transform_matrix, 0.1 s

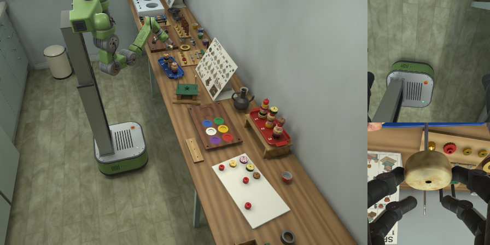R 545 117 1061, 57 8 -82, -15 99 -1, 45, tips 19 -31 147, 18 31 147, -18 22 145, -18 -22 145. L 95 750 1008, 0 0 -100, 100 10 0, 126, tips 18 74 147, 18 -74 147, -18 -74 147, -18 74 147. Base. Camera 110 -1744 2141, 20 68 -71, 96 -28 0
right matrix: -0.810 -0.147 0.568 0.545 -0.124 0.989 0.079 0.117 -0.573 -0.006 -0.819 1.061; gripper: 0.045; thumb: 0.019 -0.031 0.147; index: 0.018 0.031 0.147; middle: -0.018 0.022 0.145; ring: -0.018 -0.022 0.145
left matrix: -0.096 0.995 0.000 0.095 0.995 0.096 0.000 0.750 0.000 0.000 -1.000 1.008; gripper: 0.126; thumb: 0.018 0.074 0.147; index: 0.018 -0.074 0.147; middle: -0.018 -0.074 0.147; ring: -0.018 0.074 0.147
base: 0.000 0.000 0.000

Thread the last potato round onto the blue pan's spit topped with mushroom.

right matrix: -0.810 -0.148 0.568 0.545 -0.124 0.989 0.080 0.116 -0.573 -0.006 -0.819 1.056; gripper: 0.030; thumb: 0.019 -0.025 0.146; index: 0.018 0.022 0.145
left matrix: -0.096 0.995 0.000 0.095 0.995 0.096 0.001 0.750 0.001 0.000 -1.000 1.008
